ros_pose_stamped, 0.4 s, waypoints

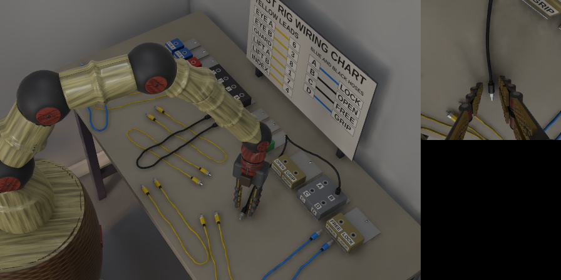R 629 48 31, -8 -11 -99, 83 -56 0, 33. Base. Camera 354 -866 1502, 11 62 -78, 99 -17 1
pose: {position: {x: 0.6286, y: 0.0477, z: 0.0306}, orientation: {x: 0.881, y: 0.469, z: -0.060, w: 0.032}}
gripper: {position: 0.0333}
base: {forward: 0.0000, left: 0.0000, turn_left: 0.000}

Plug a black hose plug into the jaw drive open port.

pose: {position: {x: 0.6286, y: 0.0477, z: 0.0211}, orientation: {x: 0.881, y: 0.469, z: -0.055, w: 0.029}}
gripper: {position: 0.0327}
base: {forward: 0.0005, left: -0.0001, turn_left: 0.000}
